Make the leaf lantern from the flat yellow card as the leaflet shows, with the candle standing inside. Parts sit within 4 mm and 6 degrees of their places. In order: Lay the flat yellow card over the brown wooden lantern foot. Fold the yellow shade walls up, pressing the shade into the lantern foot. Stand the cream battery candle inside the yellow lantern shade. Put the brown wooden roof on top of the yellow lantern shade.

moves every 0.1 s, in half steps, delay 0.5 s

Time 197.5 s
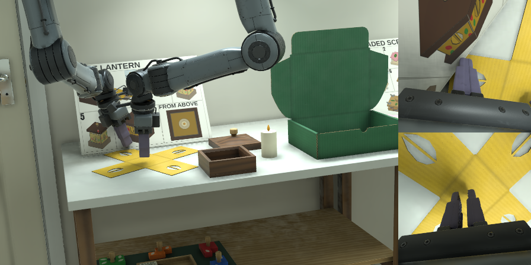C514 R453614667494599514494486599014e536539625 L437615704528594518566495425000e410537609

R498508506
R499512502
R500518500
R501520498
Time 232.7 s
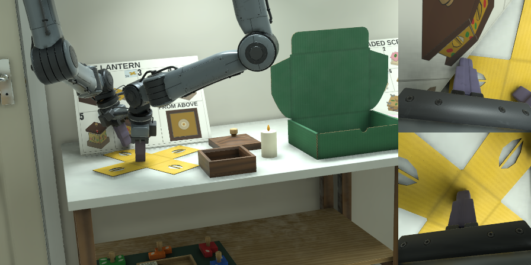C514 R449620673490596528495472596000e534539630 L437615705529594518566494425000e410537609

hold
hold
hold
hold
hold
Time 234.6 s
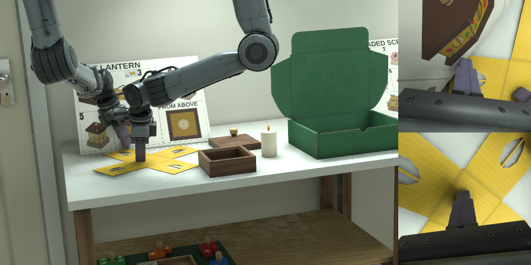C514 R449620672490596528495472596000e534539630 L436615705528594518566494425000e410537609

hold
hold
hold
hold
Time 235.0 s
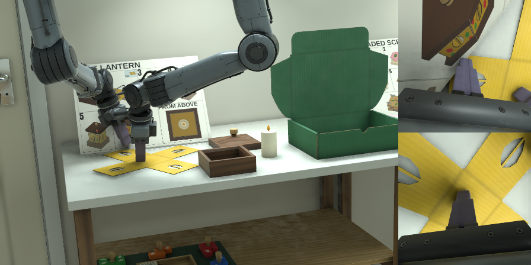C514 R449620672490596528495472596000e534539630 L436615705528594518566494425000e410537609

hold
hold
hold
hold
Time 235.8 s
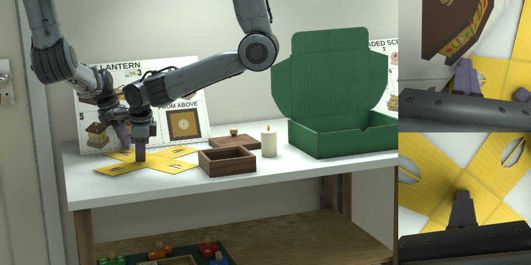C514 R449620672490596527495472596000e534539630 L436615705528594518566494425000e410537609

hold
hold
hold
hold
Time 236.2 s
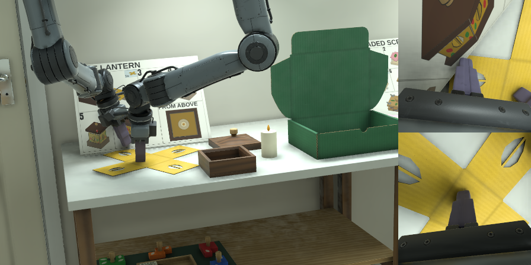C514 R449620672490596527495472596000e534539630 L436615705528594518566494425000e410537609

R502526501
hold
R501524498 L500500500
hold
L498502499
R503522497
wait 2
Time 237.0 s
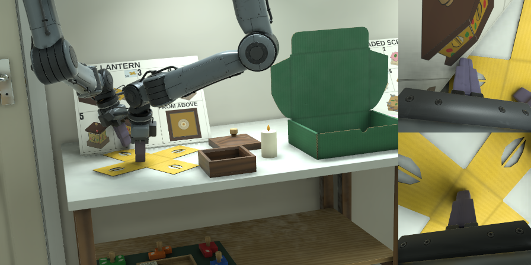C514 R449620672490596527495472596000e534539630 L437615705528594518566494425000e410537609

hold
hold
hold
hold
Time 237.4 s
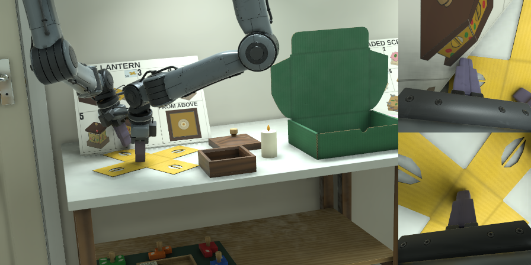C514 R449620672490596527495472596000e535539629 L437615705529594518566495425000e410537609

hold
hold
hold
hold
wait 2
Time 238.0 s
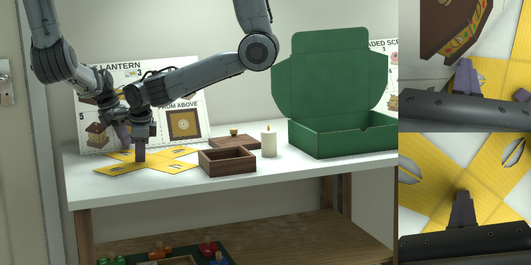C514 R449620672490596527495472596000e535539629 L437615705529594518566495425000e410537609

hold
hold
hold
hold
hold
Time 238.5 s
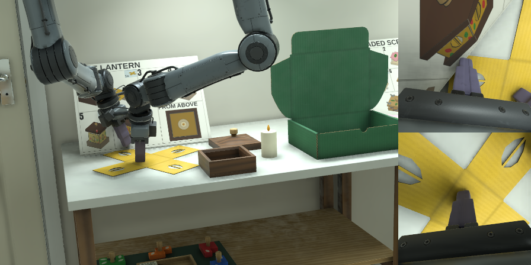C514 R449620672490596527495472596000e535539629 L437615705529594518566495425000e410537609

hold
hold
hold
hold
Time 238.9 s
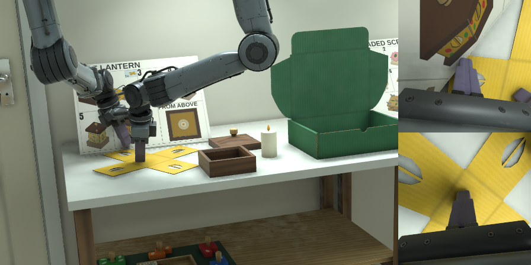C514 R449620672490596527495472596000e535539629 L437615705528594518566495425000e410537609

hold
hold
R503518500
R503510500
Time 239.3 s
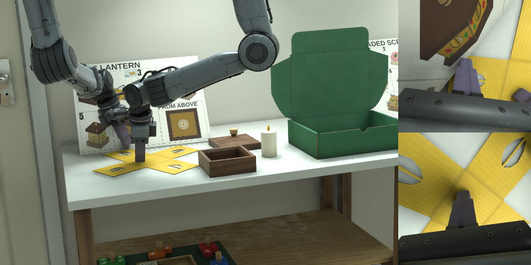C514 R449620672490596527495472596000e535539629 L437615704528594518566495425000e410537609

R502500504500498500500
R502492510499492502500
R507490521499484502500e516496500
R511490524497476500500e517494498
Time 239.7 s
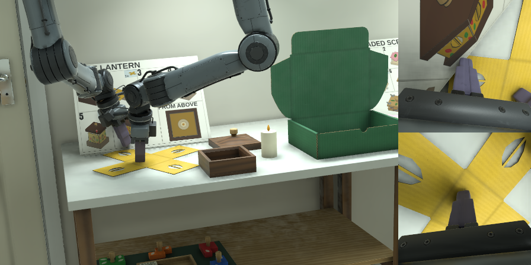C514 R449620672490596527495472596000e535539629 L437615704529594518566494425000e410537609

R513494531496470499500
R513498531496468499500
R515500533497468497500
R515502530497470497500
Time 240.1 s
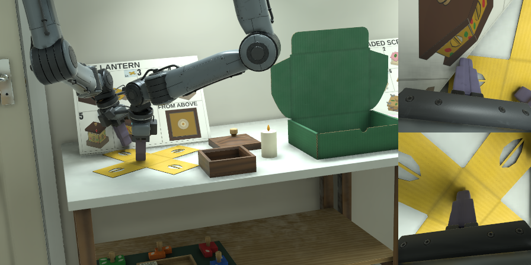C514 R450618674488596526489473596000e537539629 L436615704528594518566495425000e410537609

R512506523497478500500
R507512513497486500500
R503516505498492499500
R500516503500498500500
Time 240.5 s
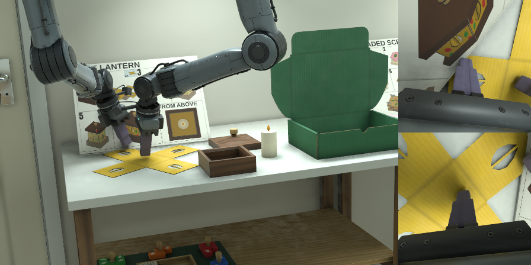C514 R453617681484597520466476591000e538539628 L436615704528594518566495425000e410537609

R500514500
R500516500
R503516497 L499500502
R506516492 L497500503
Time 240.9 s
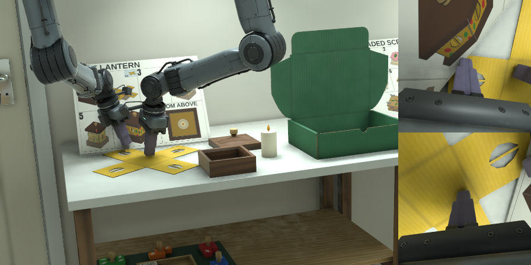C514 R455619684483597516455477586000e536539627 L436615704528594518566495425000e410537609

R511518486 L495500506
R515522481 L494500508
R518522478 L491500508
R520524475 L488500511
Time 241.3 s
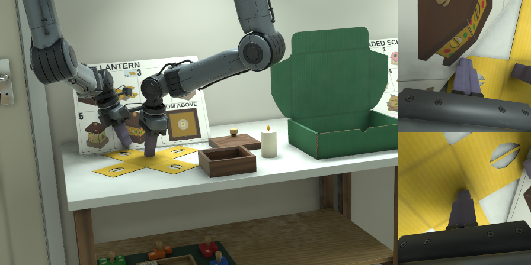C514 R455619684482597517455477586000e536539627 L436615705528594518566495425000e410537609

R520526475e515498497 L488500511e489506507
R519526477 L487500513e484506507
hold
hold
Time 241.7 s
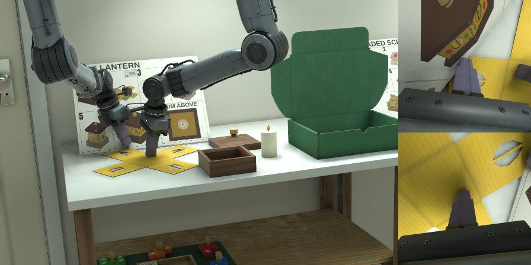C514 R456619683481597518455475586000e539538626 L436615705529594517565494424000e411537610

hold
R506526489
hold
hold
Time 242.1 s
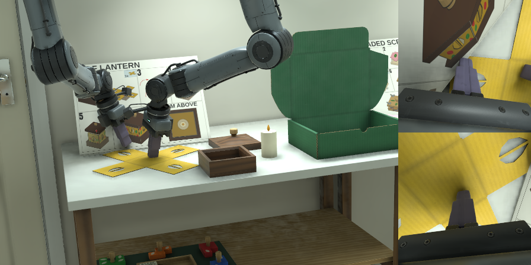C514 R458619681481596519455475586000e542538626 L436615705530594517565493424000e410538611

hold
hold
hold
hold
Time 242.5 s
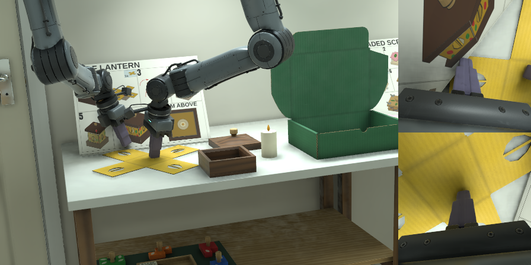C514 R459619680482597518455476586000e542537626 L436615706529594517565493424000e410538611

hold
hold
R501526493
R503526490 L492500507
R504526488
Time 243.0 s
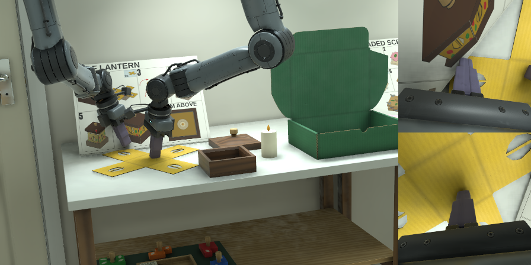C514 R459619680483597518455476586000e542537626 L436615706529594517565494424000e410538611

R506526487
hold
hold
hold
hold
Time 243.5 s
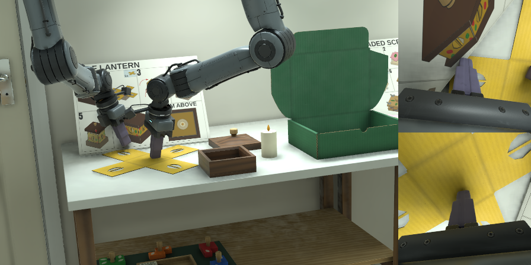C514 R460619679482597518455476586000e543537625 L436615706529594517565494424000e410538611

hold
hold
hold
hold
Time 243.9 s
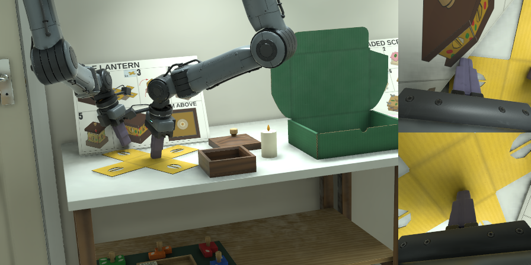C514 R460619679482597518455476586000e543537625 L436615706529594517565494424000e410538611

hold
hold
R503526493
R506524489
R508524486
R510526485
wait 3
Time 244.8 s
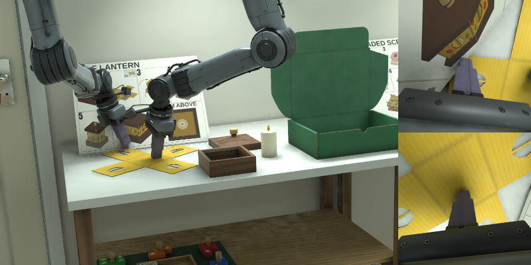C514 R461619678482597518455476586000e544537625 L436615706529594517565494425000e410538611

R503524490
hold
hold
hold
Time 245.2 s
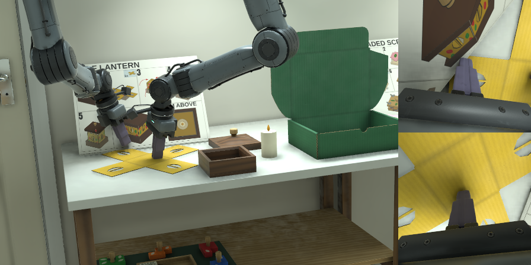C514 R461619677482597518455476586000e545536624 L436615706529594517565494424000e410538611

hold
hold
hold
hold
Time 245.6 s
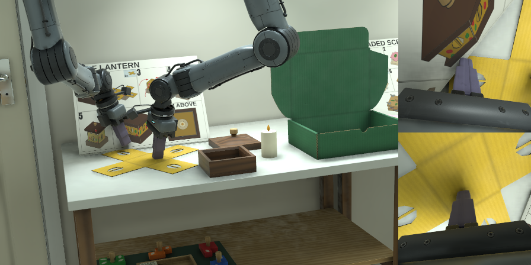C514 R462620677482597518455476586000e545536624 L436615706529594517565494425000e410538611

L493500505
R501524493
R505524491
R506524489 L492500507
R508526486
R508526486
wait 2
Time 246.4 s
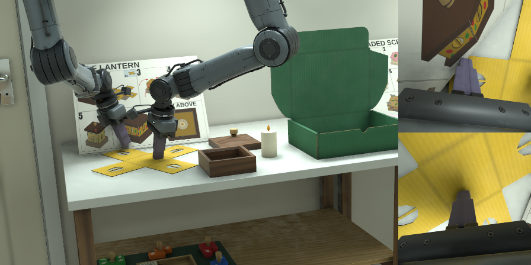C514 R462619676482597518455476586000e545536624 L435615706529594517565494425000e410538611

hold
hold
hold
hold
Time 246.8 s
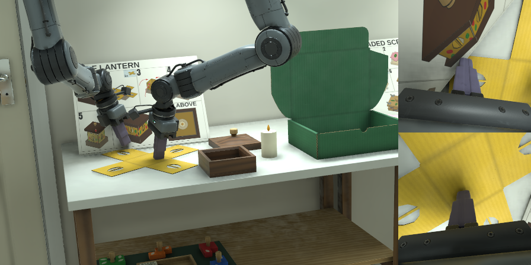C514 R462619676482597518455475586000e546536623 L435615706529594517565494424000e410538611

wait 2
R502520494 L495500503
R501514496 L497500500
R498502499 L500500500
R499492502 L501502498
R499486502 L501502498
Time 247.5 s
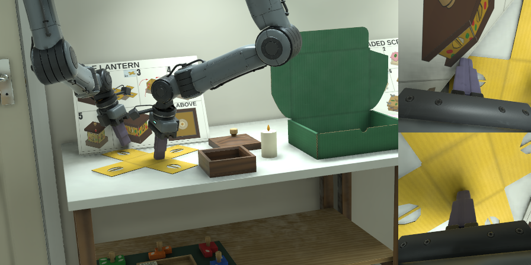C514 R463620676482597518455476586000e546536623 L435615706529594517565494424000e410538611

R500482500
R500490500
hold
hold
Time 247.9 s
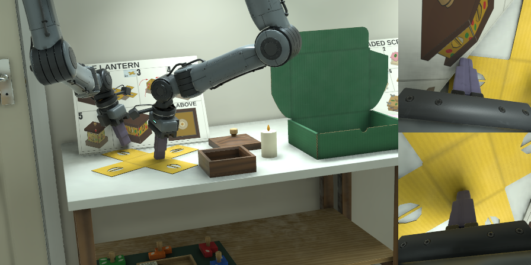C514 R463619675483597517455477586000e546536622 L435615706529594518566494425000e409538610

R500500500
hold
hold
hold
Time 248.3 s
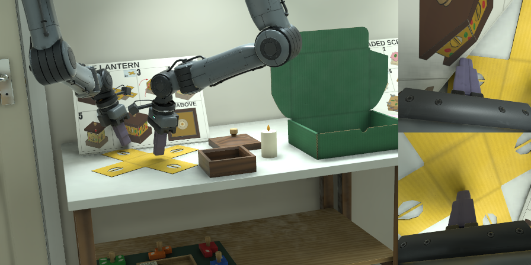C514 R463616676482597517455477586000e546536621 L436615706528594518566495425000e409538610

hold
hold
hold
hold
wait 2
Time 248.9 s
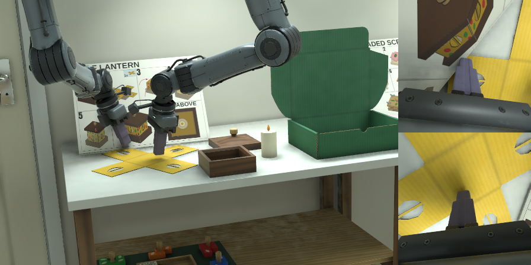C514 R463616676482597516455477586000e546536621 L436615706528594518566495425000e409538610

hold
hold
hold
hold
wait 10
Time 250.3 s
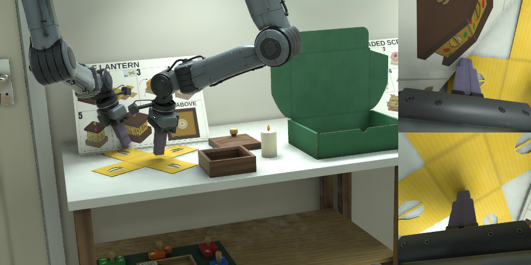C514 R463616676482597516455477586000e546536621 L436615706528594518566495425000e409538610

hold
hold
hold
hold
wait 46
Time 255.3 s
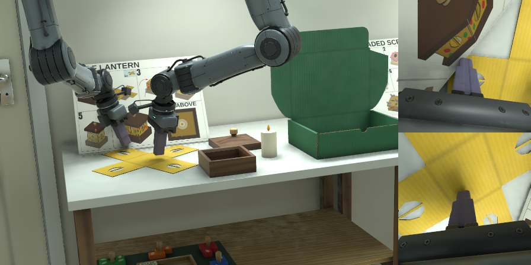C514 R463616676482597516455477586000e546536621 L436615706528594518566495425000e409538610

hold
hold
hold
hold
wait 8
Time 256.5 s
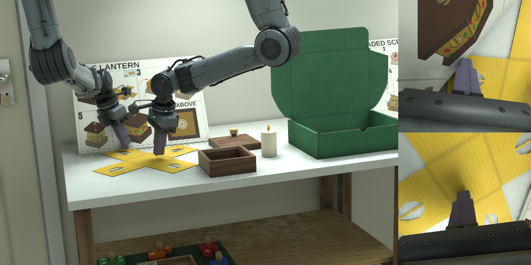C514 R463616676482597516455477586000e546536621 L436615706528594518566495425000e409538610

hold
hold
hold
hold
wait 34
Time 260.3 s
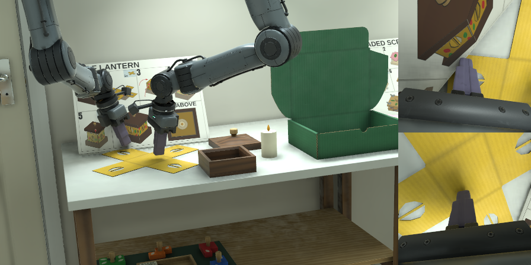C514 R463616676482597516455477586000e546536621 L436615706528594518566495425000e409538610

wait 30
Le479504504
Le457508509
Le449510513
L500500500e447508514
Le448506517
R500496500 L500498500e462502513
R499488502 L498496496
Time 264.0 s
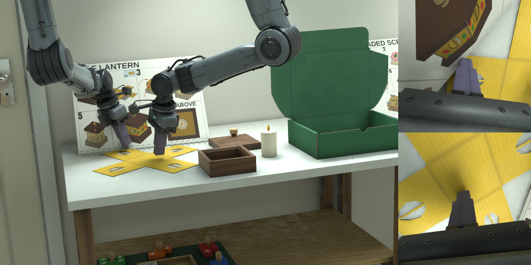C514 R463616676482597516455477586000e546536621 L436615706528594518566495425000e404539611

R499484507498498499500 L498490493
R499482514498494496500 L493486489
R495486529495490493500 L487482487
R489494542493488492500 L483478483
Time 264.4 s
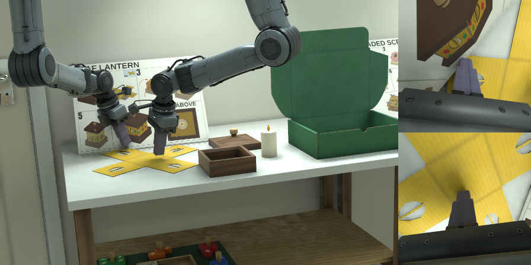C514 R462616676482597517455477586000e546536621 L435615706528594518566495425000e394540614

R488502550493486489500 L475474480
R490504551492484488500 L469474475
R490504551492484488500 L463476473e512492469
R490504551493484489500 L454476471
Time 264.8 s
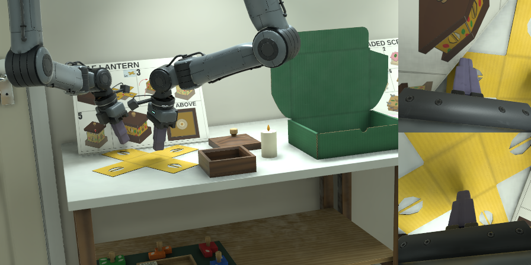C514 R462612679484598514451480585000e542537621 L434612704528594518566495425000e394539611

R491504552493484489500 L453476472
R492504548492486488500 L460480476
R494502539495488491500 L470486483
R496500527497492495500 L479492488e532494495
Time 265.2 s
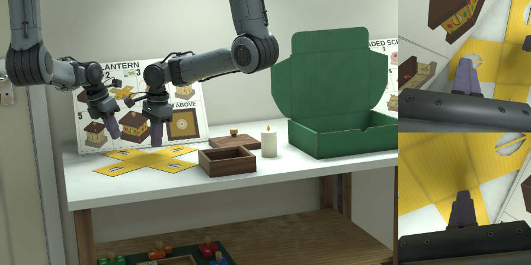C514 R460613690491599507440489579000e528540627 L427606698528594518566495425000e397538604

R497500513498494496500 L491498492e525496497
L498500496
R499500502500500500500
hold
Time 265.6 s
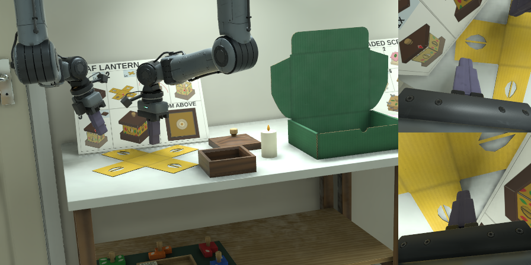C514 R458614700498600501431498573000e518541637 L418602693528594518566495425000e403536600

hold
hold
hold
hold
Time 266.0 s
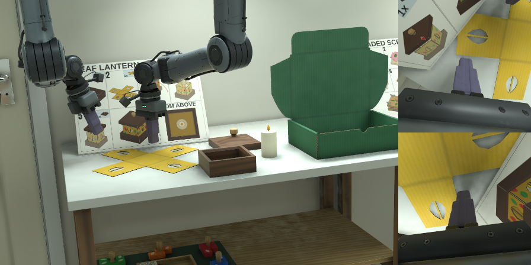C514 R457614702500600500429500571000e517541639 L417601692528594518566495425000e407535600

hold
hold
hold
hold
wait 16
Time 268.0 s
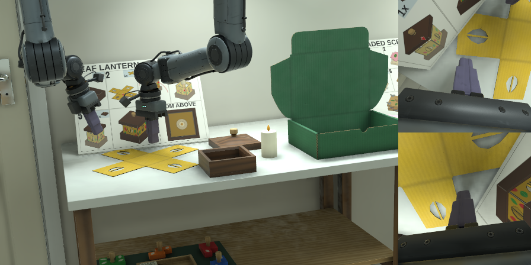C514 R457614702500600500430500571000e517541639 L417601692528594518566495425000e407535600

hold
hold
hold
hold
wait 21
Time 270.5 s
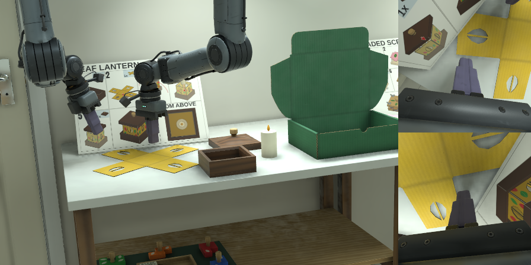C514 R457614702500600500430500571000e517541639 L417601692528594518566495425000e407535600

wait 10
R500506503
R501512506
R501516508e502496520
R500518510
R501518511
R499516507
R499510504
R499506502
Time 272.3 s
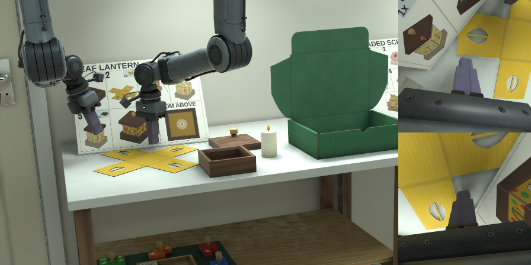C514 R457616703500600500430500571000e517540642 L417601692528594518566495425000e407535600

R500506500
R501506498
R500506500
R500506500
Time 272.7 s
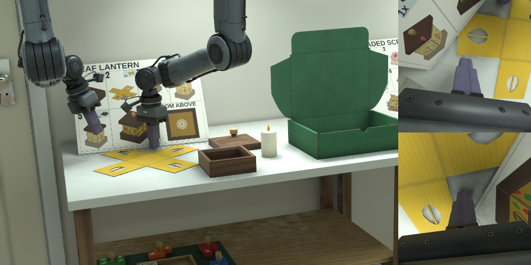C514 R457619705500600500430500571000e517540645 L417601692528594518566495425000e407535600

R500508500
hold
hold
hold
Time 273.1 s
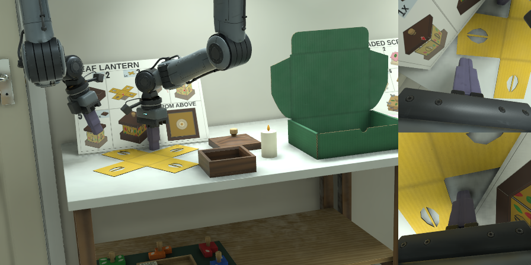C514 R457621705500600500430500571000e517539645 L417601692528594518566495425000e407535600

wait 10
R500508500500500500526
R500506500
R501504498
hold
R500502500
R501502498
hold
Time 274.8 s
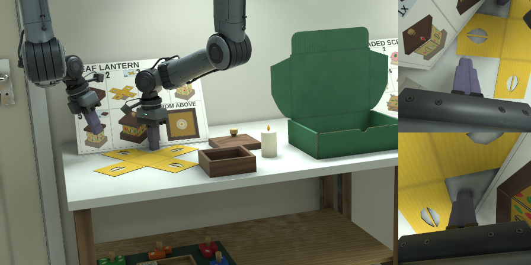C514 R457621705500600500429500571000e516539645 L417601692528594518566495425000e407535600

hold
hold
hold
hold
